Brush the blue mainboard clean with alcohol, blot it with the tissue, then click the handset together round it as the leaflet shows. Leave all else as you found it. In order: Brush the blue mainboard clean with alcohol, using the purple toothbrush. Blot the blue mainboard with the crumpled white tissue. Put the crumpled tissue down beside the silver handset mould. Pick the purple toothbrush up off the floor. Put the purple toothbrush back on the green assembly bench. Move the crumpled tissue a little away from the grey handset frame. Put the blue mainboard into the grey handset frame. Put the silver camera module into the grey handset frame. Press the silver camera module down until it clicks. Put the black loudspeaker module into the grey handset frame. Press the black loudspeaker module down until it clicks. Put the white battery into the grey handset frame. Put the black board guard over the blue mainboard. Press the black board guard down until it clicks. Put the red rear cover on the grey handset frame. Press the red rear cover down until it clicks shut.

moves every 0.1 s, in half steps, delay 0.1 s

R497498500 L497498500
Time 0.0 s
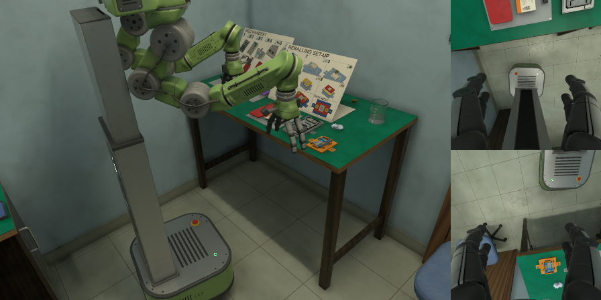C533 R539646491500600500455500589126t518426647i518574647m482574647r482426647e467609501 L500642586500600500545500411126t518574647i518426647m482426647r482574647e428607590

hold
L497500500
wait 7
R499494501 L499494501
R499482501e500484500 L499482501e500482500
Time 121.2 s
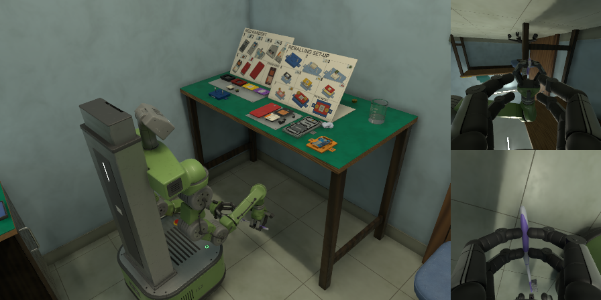C533 R521840577499600500443500418005t518489630i518510630m482510630r482489630e465793527 L486834598582501443557500582036t518526646i518474647m482474647r482526647e384799587

Re500498500 L525498480i500501500m500501500r500499500e508490506
L525498480501500501500t500491498i500514496m500514496r500486496
L521502481t500499500i500502500m500502500r500498500
L519498486t500493498i500510497m500511497r500490497
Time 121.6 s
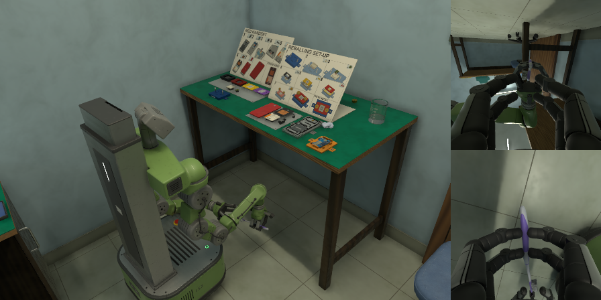C533 R521840577499600500443500418005t518489630i518510630m482510630r482489630e465792527 L491834594582501442558500582022t518520646i518482645m482482645r482518645e385798589

L518498487t500502501i500495502m500495502r500505502
L515500490
Rm500493495 L512500492
hold
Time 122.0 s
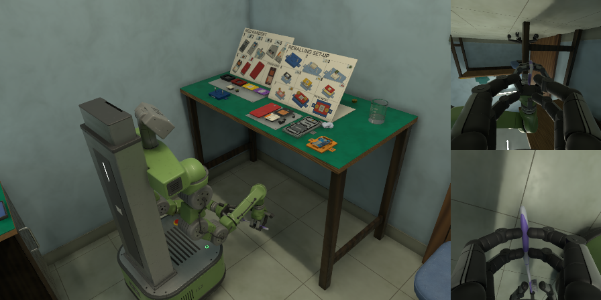C533 R521840577499600500443500418005t518489630i518510630m482510630r482489630e465792527 L495834591582501442558500582024t518520646i518480646m482481646r482520646e386798589

L501498499
L499498499
Rm500492495r500509494
Rt500502499
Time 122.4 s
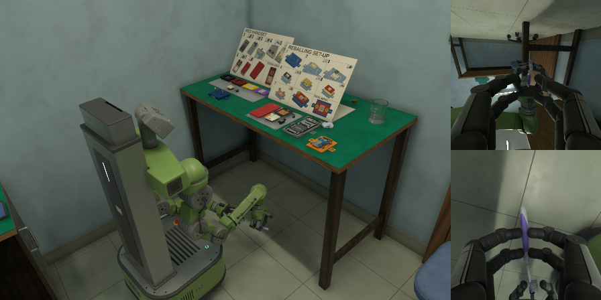C533 R521840577499600500443500418005t518489630i518510630m482510630r482489630e465792527 L495834591582502443557500582026t518521646i518479647m482479647r482521647e387798589

hold
L500498500t500496500i500505500m500505500r500495500
L501494499
Lt500496500i500506500m500506500r500495500
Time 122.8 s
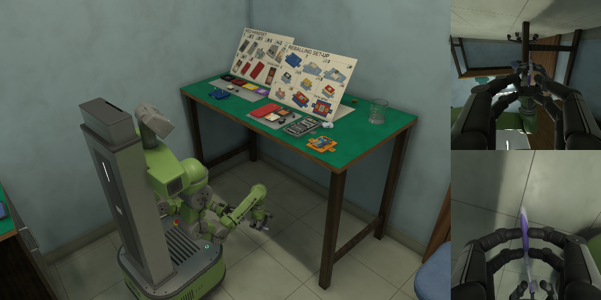C533 R521840577499600500443500418005t518489630i518510630m482510630r482490629e465792527 L495834591582502443557500582025t518520646i518480647m482480647r482520647e387798589

L500496500t500496501i500506500m500506500r500494500
Lt500496501
Lt500499500i500502499m500502499r500498499
Ri500494497 Lt500497498i500507497m500506497r500494497
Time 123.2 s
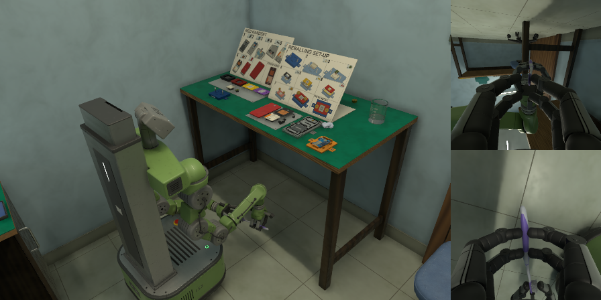C533 R521840577499600500443500418005t518489630i518510630m482510630r482489629e465792527 L495833591582502443557500582013t518514647i518486647m482487647r482513647e386798589

Lt500492495i500514493m500512494r500488494
Lt500489495i500518492m500516493r500484493
Rt500501500i500496498m500494497r500507496 Lt500489495i500518492m500513494r500487494
Rt500499501i500497499m500495498r500506497 Lt500488495i500519492m500512495r500488495
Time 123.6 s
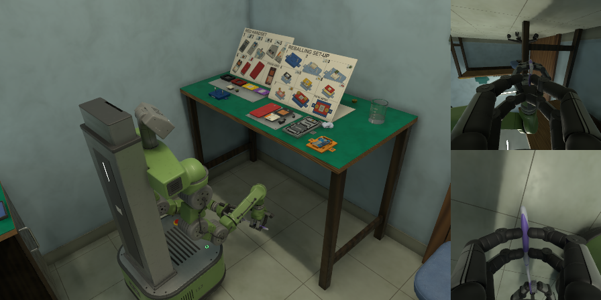C533 R521840577499600501443500418005t518489630i518510630m482510630r482489629e465792527 L495833591582501443557500582009t518513645i518488646m482494643r482506643e387798589

Ri500498499m500496498r500505498
Ri500499499m500497498r500504498
Rt500499500m500498498
Ri500500499m500498499
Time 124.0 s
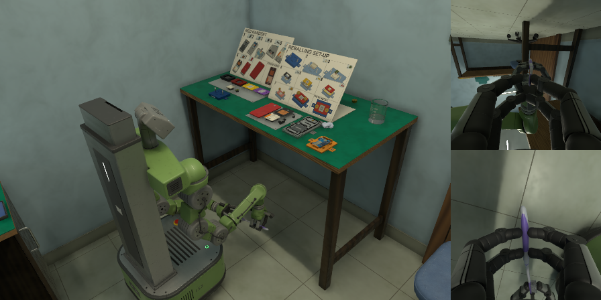C533 R521840577499600500443500418006t518488630i518510630m482510630r482489630e465792527 L495833591582501443557500582009t518513646i518488646m482495644r482506644e387798589

Rt500500499i500499499r500502499
Rm500499499
hold
hold
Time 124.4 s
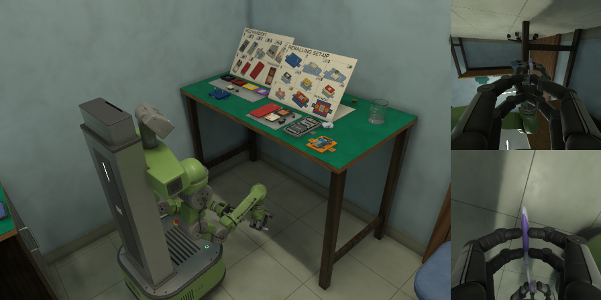C533 R521840577499600500443500418007t518488630i518510630m482510630r482489630e465792527 L495833591582502443557500582009t518513646i518488646m482495644r482506644e387798589

hold
Rt500499500m500499500
Ri500499499
hold
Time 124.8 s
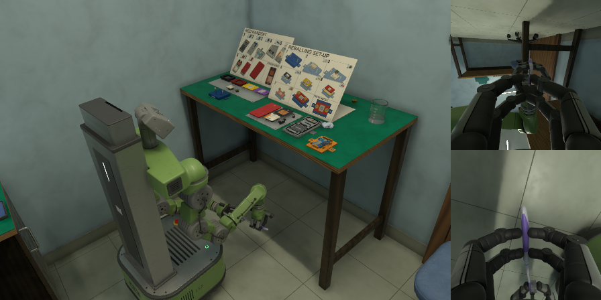C533 R521840577499600500443500418007t518488629i518510630m482511629r482489630e465792527 L495833591582502443557500582009t518513646i518488646m482495644r482506644e387798589

L499500499506500495500
L497502497518500487500
Rr500501500 L496502496527500482500
L496504496530500479500
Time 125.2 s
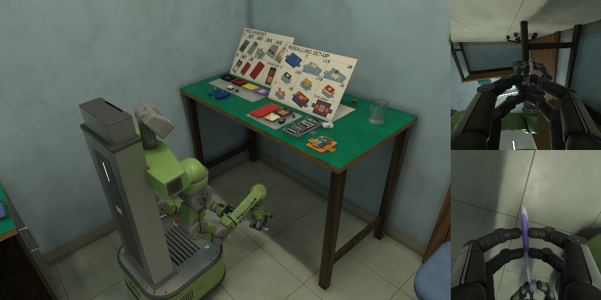C533 R521840577499600500443500418008t518487630i518510630m482511630r482489630e465792527 L495833591582501443557494582009t518513646i518488646m482495644r482506644e386798589

L496504496530500479500
Rt500501500i500499500m500498499r500502499 L497504497530502479500
L495508494528502480500
L495510494528500480500
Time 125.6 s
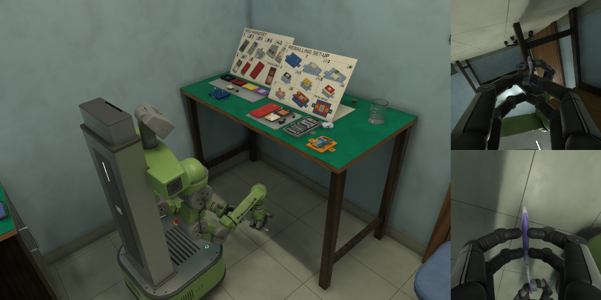C533 R521840577499600501443500418007t518487629i518510629m482510630r482489630e465792527 L495834590582501442554464576009t518513646i518489646m482495644r482506644e386798589

L495512494528500480500
Rr500503499 L500500500499500501500
hold
hold
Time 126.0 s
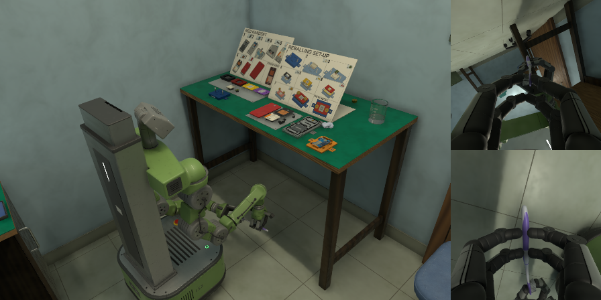C533 R521840577499600501443500418006t518488629i518510630m482510630r482489630e465792527 L495834590582501443552457573009t518513646i518489646m482495644r482506644e386799589

hold
hold
hold
R500492500e500490500 L499494499e500490500
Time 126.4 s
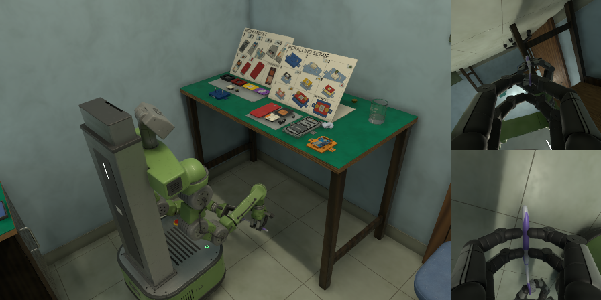C533 R521840577499600501443500418006t518488629i518510630m482510630r482489630e465792527 L495834590582501443552457574009t518513646i518489646m482495644r482506644e386799589

R500478500e500476500 L499480499e500476500
R500460500e500462500 L500460500e501462501
R499448499e500454500 L500448500e499456499
R499444499e501452501 L500442500e497454497
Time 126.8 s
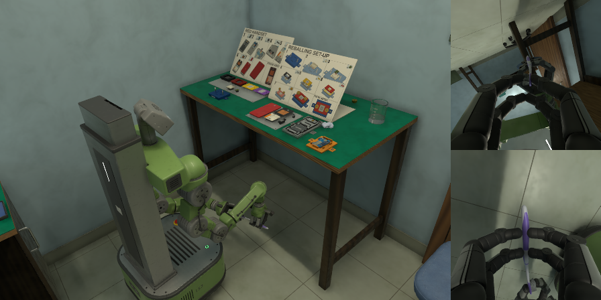C533 R521835577499600500443500418006t518488629i518510629m482510630r482489630e465788527 L495830590582501443552457574009t518513646i518489646m482495644r482506644e386795589

R500450500e501454501 L499450499e500454500
R500452500e501454501 L500454500e500454500
R500454500e500454500 L500456500e501454501
R500456500e500454500 L500456500e501454501
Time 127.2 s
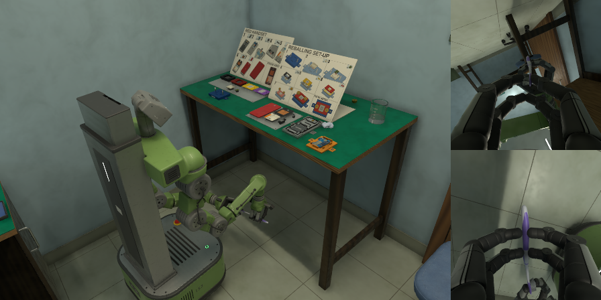C533 R521823577499600500443500418006t518488629i518510630m482510630r482489630e465778527 L495817590582501443552457574009t518513646i518489646m482495644r482506644e385785588

R500458500e500456500 L499456499e501454501
R499462499e499458499 L499462499e504456502
R499476499e499468499 L499476501e505466503
L499492501
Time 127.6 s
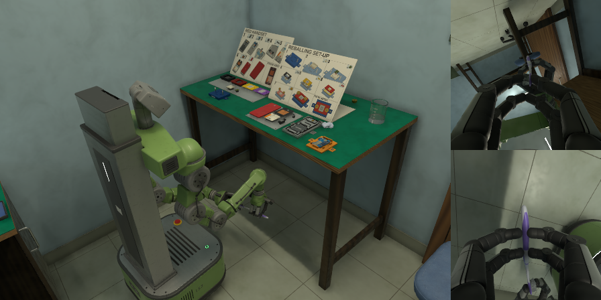C533 R521816577499600501443500418006t518488629i518510629m482510630r482489630e465769527 L495810590582501443552457574009t518513646i518489646m482495644r482506644e385775589

hold
R500498500
hold
hold
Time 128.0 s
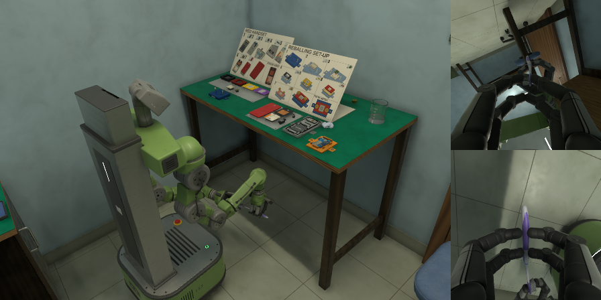C533 R521815577499600500443500418006t518488629i518510629m482510630r482489631e465767527 L495809590582501443552457574009t518513646i518489646m482495644r482506644e386773589

L497502497510500491500
L496506496522500483500
L496508496530500479500
L497508497532500479500
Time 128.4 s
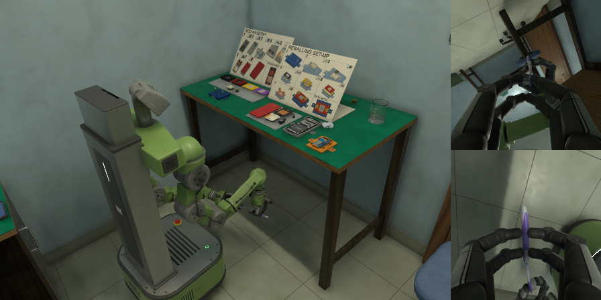C533 R521815577499600500443500418006t518488629i518510630m482510630r482489630e465767527 L494810590582501443550449570009t518513646i518489646m482495644r482506644e386774589

L497508497533500476500
L497510497531500478500
L497510497531500478500
L499508499532500479500
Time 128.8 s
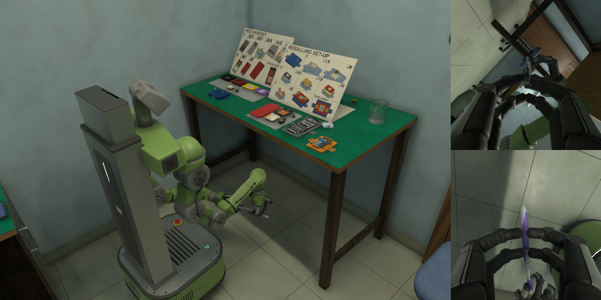C533 R521815577499600500443500418006t518488629i518509629m482511630r482490630e465767527 L494812589582501443538425554009t518513646i518489646m482495644r482506644e386774589

L499506499531502478500
L499506499530502479500
L499506499518500487500
Rm500497499
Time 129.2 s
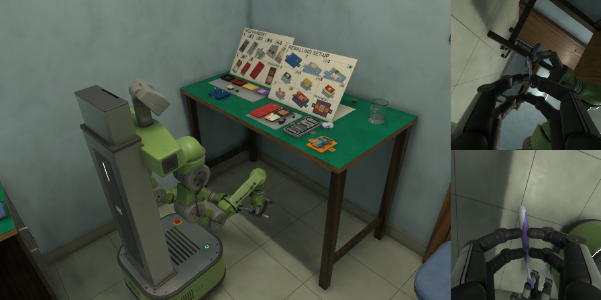C533 R521815577499600500443500418006t518488629i518509629m482511630r482490630e465767527 L494814589582501442527411537009t518513646i518489646m482495644r482506644e386775589

hold
L500498500
L500498500503500500500
L500500500512500492500
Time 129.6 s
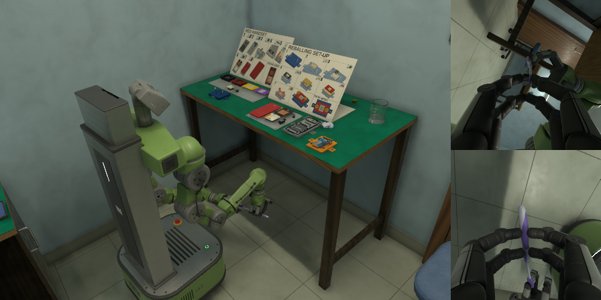C533 R521815577499600500443500418006t518488630i518509629m482511631r482490630e465767527 L494814589582501443525410535009t518513646i518489646m482495644r482506644e386775589

L500504500521500484500
L500504503527500482500
L500504503528500480500
Rt500501500i500499500m500496498r500502500 L501504501528500480500
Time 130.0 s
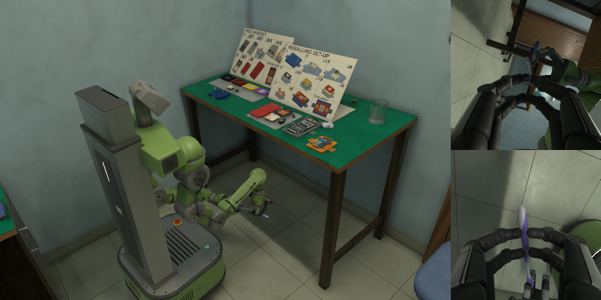C533 R521815577499600501443500418006t518488630i518509629m482510630r482491629e465767527 L494815589582501443515403520009t518513646i518489646m482495644r482506644e386775589

Rm500498499 L501504501528502480500
Rt500502501i500501501m500502501r500498501 L503502503527502482500
Rt500501501 L501502501522500483500
L500502500513500491500
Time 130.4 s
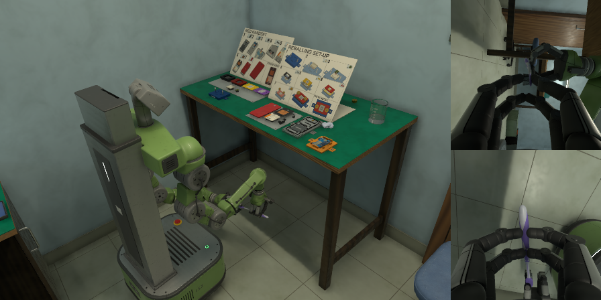C533 R521815577499600500443500418004t518489630i518509630m482509630r482491630e465767527 L494816590582501442502400501008t518514646i518489646m482495644r482506644e387776590

L500500500504500496500
hold
hold
hold
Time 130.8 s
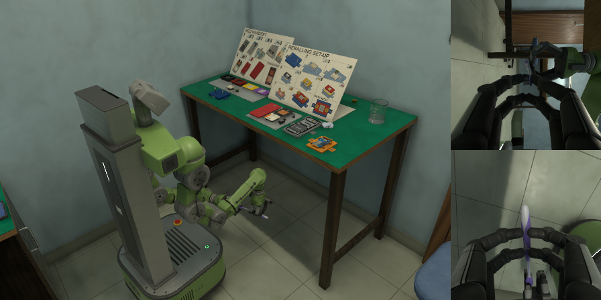C533 R521815577499600500443500418005t518489630i518510630m482510630r482490630e465767527 L494816590582501443499400497008t518514646i518489645m482495644r482506644e388776590

hold
L499498499
hold
hold
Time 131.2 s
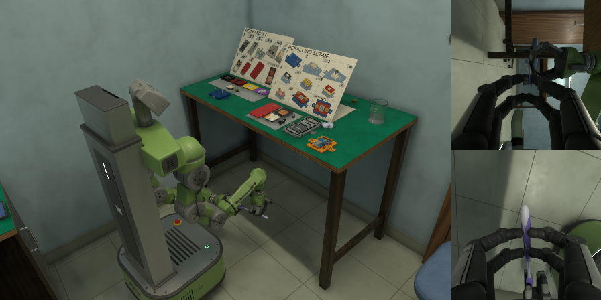C533 R521815577499600500443500418005t518489630i518510630m482510630r482490630e465767527 L494816590582501443499400497008t518514646i518489645m482495644r482506644e388776590

hold
Rt500494500i500506500m500506500r500494500
Rt500492500i500508500m500508500r500492500 Lt500487494i500516493
hold
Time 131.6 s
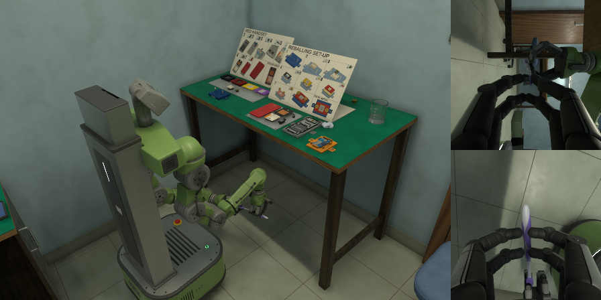C533 R521815577499600500443500418010t518487630i518512630m482513630r482488630e465767527 L494816590582501443499400497008t518514646i518489645m482495644r482506644e387776590

Rt500497500
hold
hold
R500502500501500501500
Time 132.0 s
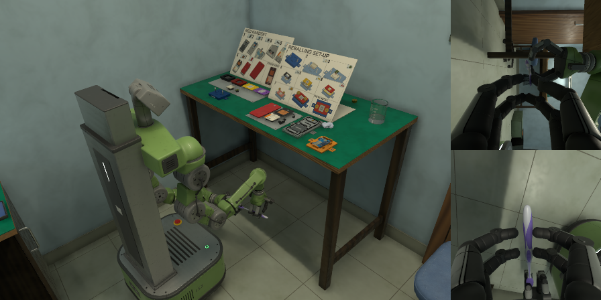C533 R521815577499600500443500418020t518482630i518518630m482518630r482482630e465767527 L494816590582501443499400497008t518514646i518489646m482495644r482506644e388776590

R500504500503500503500
R499508501504500504500
R499508501505500506500
R499506499505500506500
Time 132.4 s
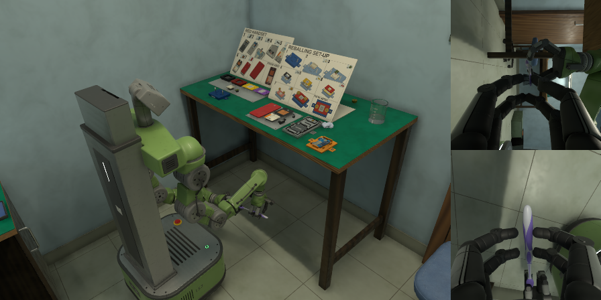C533 R521816577496600502443500418020t518482630i518518630m482518630r482482630e465767527 L494816590582501443499400497008t518514646i518489646m482495644r482506644e388776590

hold
hold
hold
hold
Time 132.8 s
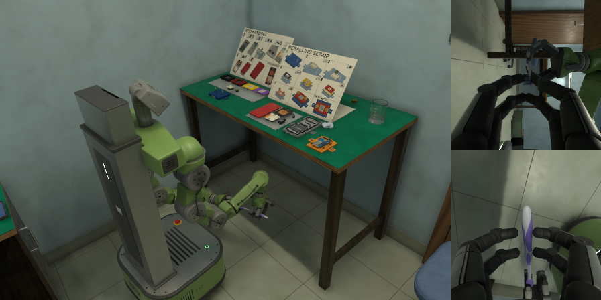C533 R521817577494600504443500418020t518482630i518518630m482518630r482482630e466768527 L494816590582501443499400497008t518514646i518489646m482495644r482506644e388776590

hold
hold
hold
R497498497t500506500i500495500m500495500r500504500
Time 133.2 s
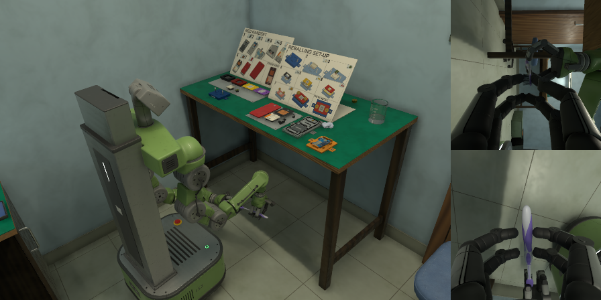C533 R521817577494600504443500418020t518482630i518518630m482518630r482482630e466768527 L494816590582501443499400497008t518514646i518489646m482495644r482506644e388776590

R496496496
R496496496r500504500
Rt500503500i500496500m500495500r500504500
Rt500499499i500499499m500499499r500501499
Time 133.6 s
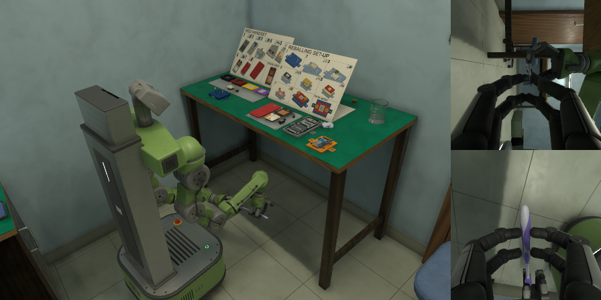C533 R520816577494600504443500418010t518487631i518513630m482514631r482486630e465768526 L494816590582501443499400497008t518514646i518489646m482495644r482506644e388776590

Rt500501498i500496498m500496497r500504498
Rt500502497i500495497m500495496r500504497
Rt500504498i500494497m500493497r500506498
Rt500505498i500493497r500506497 Lt500490496i499512495m500509496r500491496
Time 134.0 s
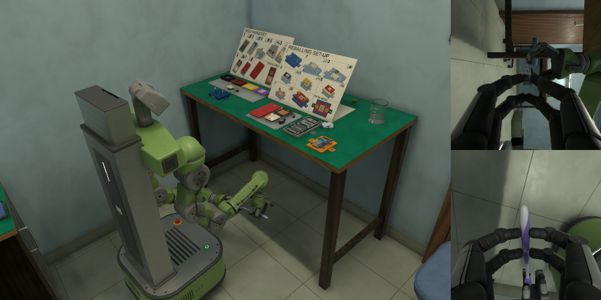C533 R520816577494600504443500418009t518487630i518512629m482512629r482488629e465768526 L494816590582501443499400497008t518514646i518489646m482495644r482506644e388776590

Ri500492497r500507497 Lt500497499i500504499m500503499r500497499
Rt500506497i500492496m500493497r500508496 Lt500501500i500499500m500499500r500501500
Lt500501500i500499500m500499500r500501500
Lt500502500i500498500m500498500r500502500
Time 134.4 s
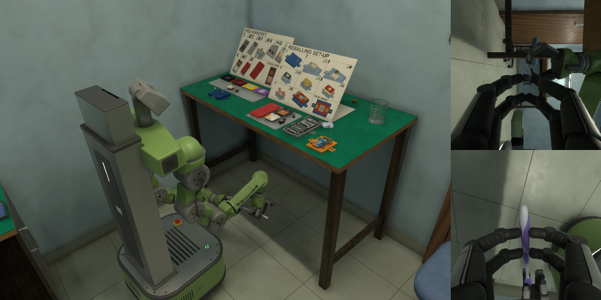C533 R520816577494600504443500418009t518487630i518512630m482512630r482488630e465768526 L494816590582501443499400497011t518515646i518488646m482493644r482507644e388776590

Rm500493497 Lt500502500i500498500m500498500r500502500
Lt500506500i500493500m500492501r500508501
Lt500507500i500491500m500488501r500512501
Lt500505500m500488502r500512502
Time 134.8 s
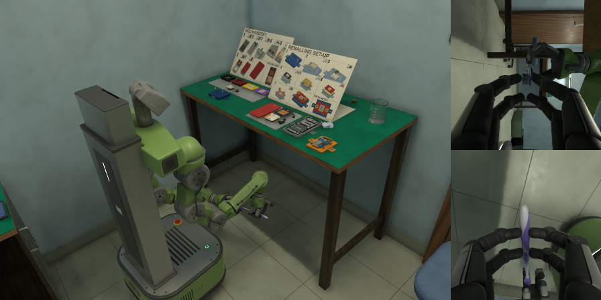C533 R520816577494600504443500418009t518487630i518512630m482512630r482488630e465768526 L494816590582501443499400497020t518519646i518484646m482489645r482512645e388776590

Lm500491501
Lm500495501r500505501
hold
hold
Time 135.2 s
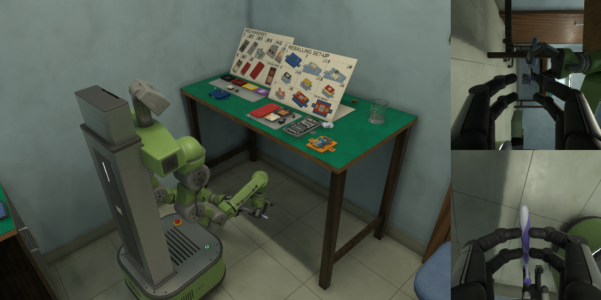C533 R520816577494600504443500418009t518487630i518512630m482512630r482488630e465768526 L494816590582501443499400497029t518523646i518478646m482479646r482521646e388776590

L491500505
L482498510
L471498518
L464498526500498500500
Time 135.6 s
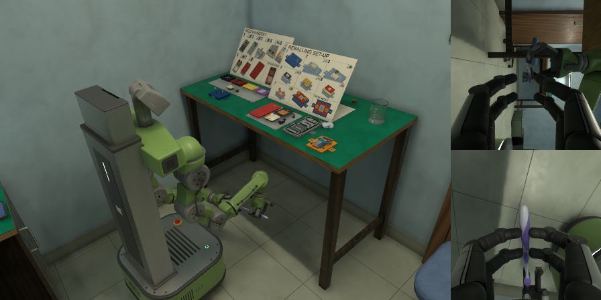C533 R520816577494600504443500418009t518487630i518512630m482512630r482488630e465768526 L492816591582501443499400497029t518523646i518478646m482478646r482522646e387776590

Ri500491495m500494498r500509495 L471492539494492500500
L484480552489486499500
R502498496500506500500 L503460570478474496500
R503498489499514499500 L520440586464462492500
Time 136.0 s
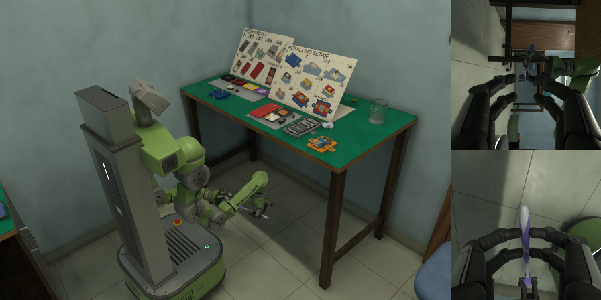C533 R520816577494600504443500418009t518487630i518512630m482512630r482488630e465768526 L487813601586498449499400503029t518523646i518477646m482478646r482522646e385776588

R507498481499526499500 L526424595454456487500
R509498474499536499500 L520414600447456483500
R510496467499546499500 L505410602443460478500
R512496460499552499500 L494408602439464474500
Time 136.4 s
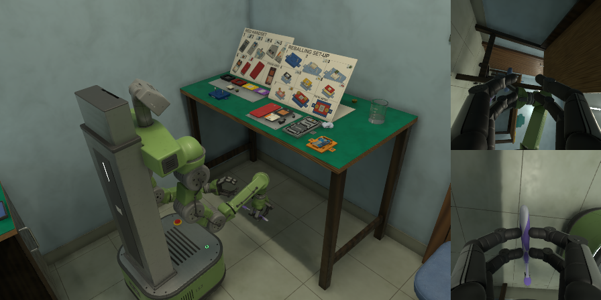C533 R522816572496600505427500432009t518487630i518512630m482512630r482488630e464768525 L492797622595477480485407533029t518523646i518477646m482478646r482523646e383775587

R514496458499554499500 L481408602437468468500
R514496458499556499500 L467412602436470464500
R514496458500556500500 L455416599436474458500
R514496458500556500500 L443422596436478452500
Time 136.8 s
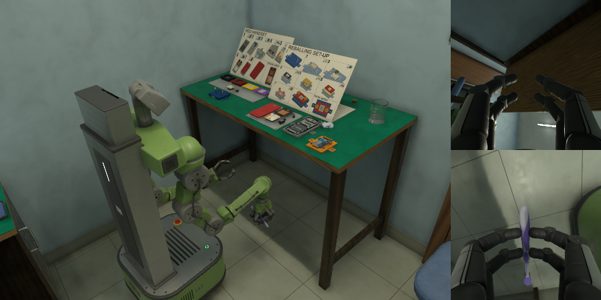C533 R525815565498600505408500461009t518487630i518512630m482512630r482488630e462770522 L488780641590457511460431560029t518523646i518477646m482478646r482523646e382775585

R514496458500556500500 L435428595438480448500
R514496458499556501500 L427438592438482445500
R514496458499556501500 L420446587441484440500
R514498458499554499500 L413456583446486436500
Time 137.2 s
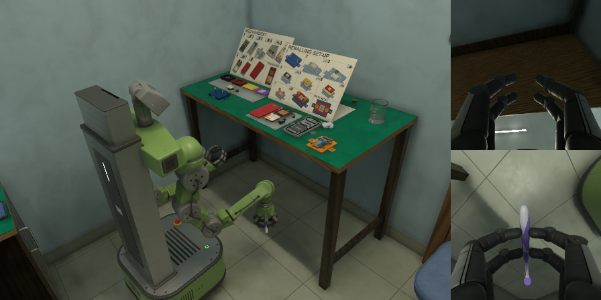C533 R528815555500600506400500507009t518487630i518512630m482512630r482488630e460771520 L472763665564441549433488573029t518523646i518477646m482478646r482523646e380774584

R514496458499554499500 L409466578449488433500
R514496458500556500500 L406474575452488431500
R515496460500556500500 L404484569457486428500
R515498460500556500500 L401494564460484425500
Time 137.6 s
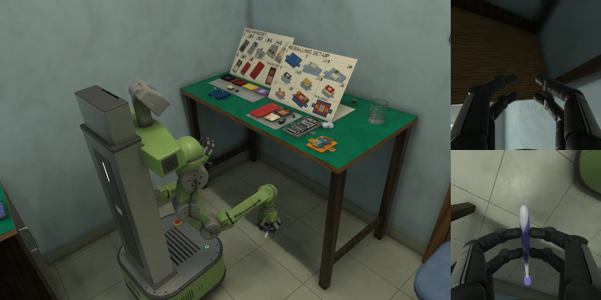C533 R531814546502600505411500546009t518487630i518512630m482512630r482488630e460771518 L452756682531440574436544562029t518523646i518477646m482478646r482523646e380773583

R514496458500556500500r500509494 L398504556465484424500
R515496457499554499500 L395512548469482423500
R515496457497554500500 L396522539473480422500
R514496458499556501500 L398530532478478421500
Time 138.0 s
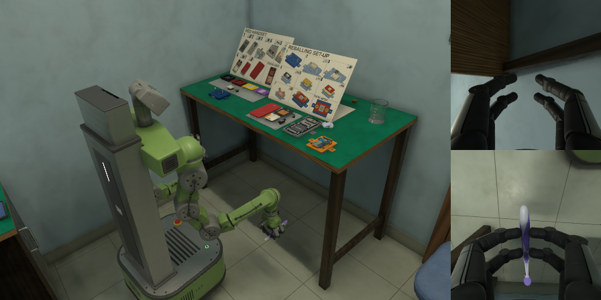C533 R534814538504600504432500574009t518487630i518512630m482512630r482488630e460772517 L433757692497451587460580544029t518523646i518477646m482478646r482523646e381772585

R512496460500556500500 L401536524481476421500
R515496460499556499500 L404542516483472421500
R517494458499556499500 L410550505486470421500
R514496458500556500500 L419556497489468421500
